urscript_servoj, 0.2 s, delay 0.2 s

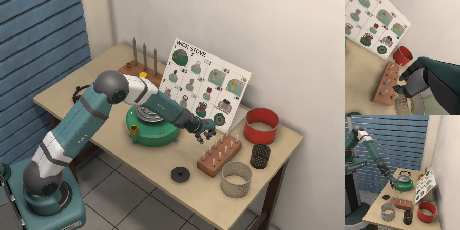R joints -3 42 101 -3 0, 684 48 173, 6 0 -100, 100 6 6, 7, tips 15 31 124, 16 63 125, 6 44 75. Torso joints 721. Base. Camera -6 -870 1427, 36 61 -70, 86 -51 0
servoj([-0.0533, 0.7310, 1.7552, -0.0513, -0.0036])
rq_move(236)
set_thumb([0.015, 0.031, 0.124])
set_index([0.016, 0.063, 0.125])
set_middle([0.006, 0.044, 0.075])
set_torso([0.721])
set_base([0.000, 0.000, 0.0000])

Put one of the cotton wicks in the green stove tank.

servoj([-0.0536, 0.7191, 1.7565, -0.0409, -0.0034])
rq_move(235)
set_torso([0.679])
